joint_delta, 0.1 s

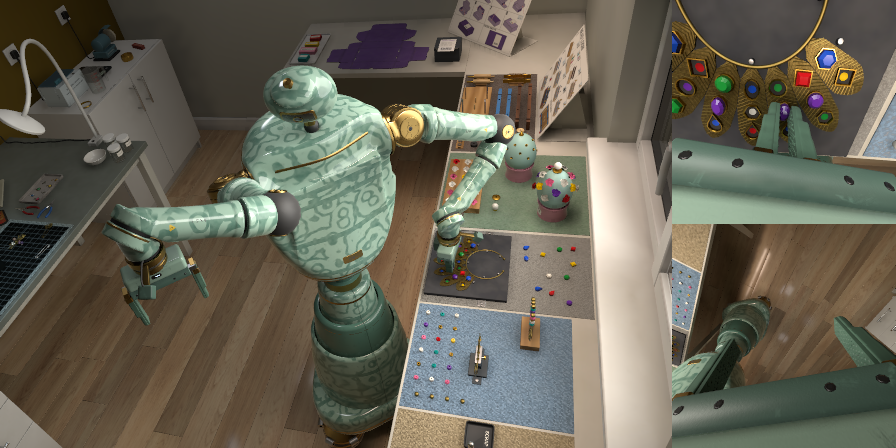R joints 118 -14 68 91 -1 154 27, 361 -449 584, 0 0 -100, 0 -100 0, 110. L joints 22 71 -86 128 45 -71 136, 162 302 30, 0 0 -100, 66 -75 0, 11. Torso joints 407. Base. Camera 1184 -343 1397, -70 21 -68, 43 89 -16

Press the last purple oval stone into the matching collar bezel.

R501500500499499500500500 L499501501502499499502489
